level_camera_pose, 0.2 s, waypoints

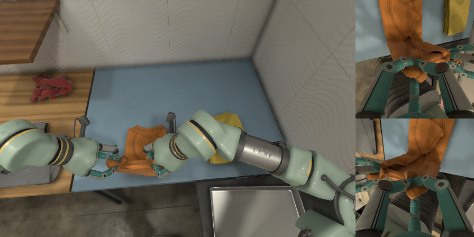R -67 525 175, -48 88 8, 80 47 -37, 2, tips 0 -9 143, 8 1 142, -8 5 143. L -185 524 173, 45 88 16, 74 -47 48, 3, tips 0 8 145, 9 -4 146, -9 -6 145. Base. Camera 729, 0 86 52, 100 0 0
R483631294452588508580547463002t500500500i500500500m500500500 L454631293545588516574453548003t500500500i500500500m500500500 B500500500

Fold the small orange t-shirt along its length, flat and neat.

R483639307456589508576542450021t500521486i473489477m528484475 L453639306542590515569458560033t500474481i466519468m532519470
